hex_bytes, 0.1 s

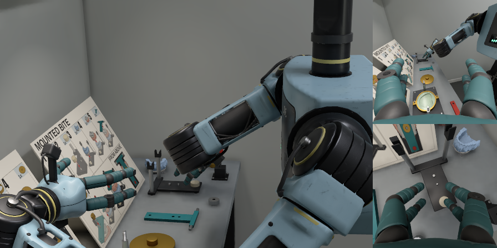R -17 621 1500, -54 79 30, 50 0 87, 39, tips 19 -27 131, 19 27 131, -19 27 131, -19 -27 131. L -169 380 909, 43 7 90, 90 0 -43, 112, tips 19 66 131, 19 -66 131, -19 -66 131, -19 66 131. Base. Camera 679, -1 30 95, 100 3 0

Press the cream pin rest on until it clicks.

7E37FC829800800800A87800800800800800800800800800800800800800800800800800800000800800800800800800800800800800800800800800800
